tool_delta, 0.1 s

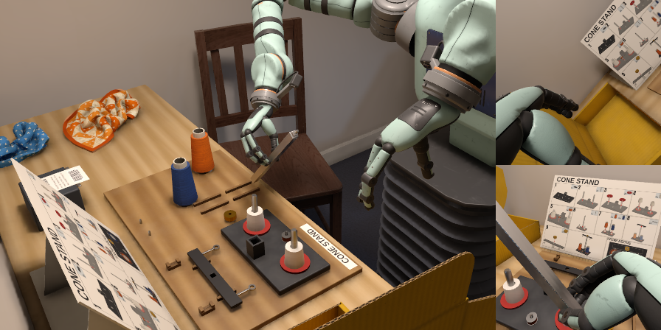R 5 581 918, 34 76 -56, -86 1 -52, 9, tips 13 24 104, 20 46 105, 5 46 105. L 161 388 538, 0 100 0, 89 0 46, 81, tips 13 10 103, 18 -89 104, 3 -90 105. Base. Camera 747, -3 54 84, 100 6 0

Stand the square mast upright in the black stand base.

R538505513499518499491t502514496i498493498m499493497 L500500500500500500500 B500500500
